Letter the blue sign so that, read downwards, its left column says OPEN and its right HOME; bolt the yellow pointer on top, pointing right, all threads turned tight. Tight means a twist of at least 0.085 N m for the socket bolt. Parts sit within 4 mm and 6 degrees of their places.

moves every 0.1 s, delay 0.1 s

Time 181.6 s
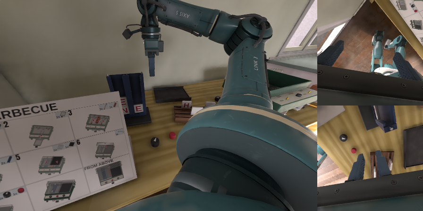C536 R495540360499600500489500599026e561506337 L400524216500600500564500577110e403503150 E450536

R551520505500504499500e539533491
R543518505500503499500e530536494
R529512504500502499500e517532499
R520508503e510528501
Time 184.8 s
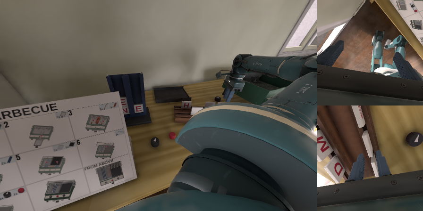C536 R601587384500600500512500599026e599523310 L400524216500600500564500577110e403503150 E450536

R492521500
R497516500
R499508500
hold
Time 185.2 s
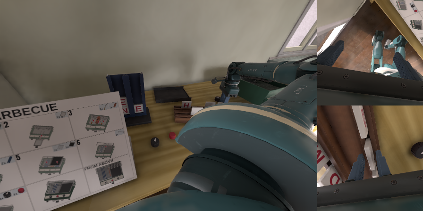C536 R598595383500600499508501600026e599524311 L400524216500600500564500577110e403503150 E450536

R500500500
R500500500500500500475
hold
R500501500
hold
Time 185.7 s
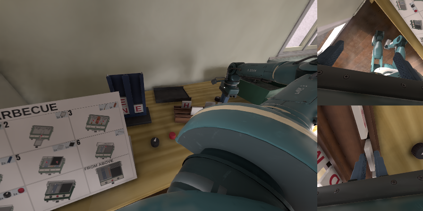C536 R598595383500600500508500600014e599524311 L400524216500600500564500577110e403503150 E450536

hold
hold
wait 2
R500494500
R500485500
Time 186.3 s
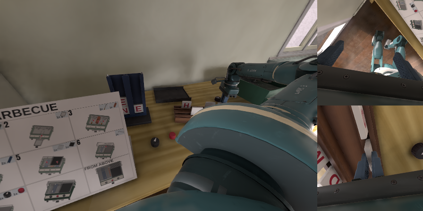C536 R598595383500600500508500600009e599524311 L400524216500600500564500577110e403503150 E450536

R500472499
R499461498e501492493
R492455494500499500500e502491491
R483454490500497500500
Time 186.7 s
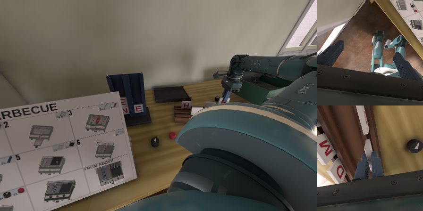C536 R597584383500600500508500600009e599522309 L400524216500600500564500577110e403503150 E450536

R473458487500497500500
R465463485500497501500
R461467485
R458469486500498500500
